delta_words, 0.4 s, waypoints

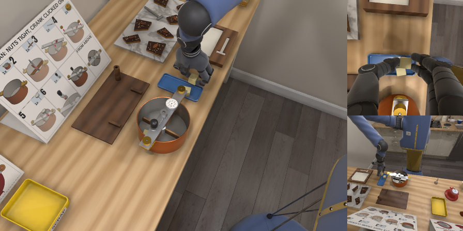R 129 827 708, 17 96 23, 90 -5 -43, 25, tips 0 -23 176, 15 23 178, -15 24 178. Camera 901, 6 84 54, 100 -7 0

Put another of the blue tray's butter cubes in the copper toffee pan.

R left 11 up 74 near 60 tipnear 7 ccw 24 tipleft 7 close 15t500507498i500495499m500495499
